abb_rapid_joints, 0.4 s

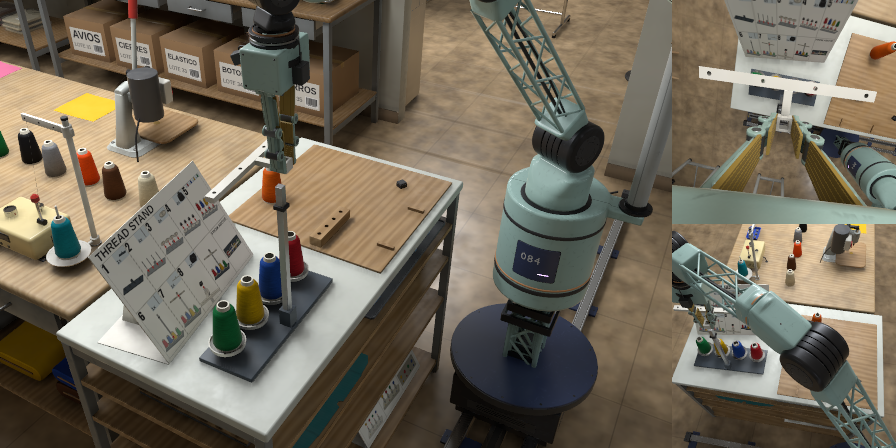R joints 29 34 57 0 90 57, 786 -420 461, -1 1 -100, -100 -7 1, 27. Torso joints 67. Camera 1784 256 1155, -71 -40 -58, -48 88 0
MoveAbsJ [29.1,33.7,57.1,0.1,90.0,56.8], vmax, fine, tool0;
g_MoveTo 27.3;
Set_torso [66.7];

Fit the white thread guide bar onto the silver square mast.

MoveAbsJ [29.2,34.0,59.9,0.2,86.1,59.2], vmax, fine, tool0;
g_MoveTo 0.0;
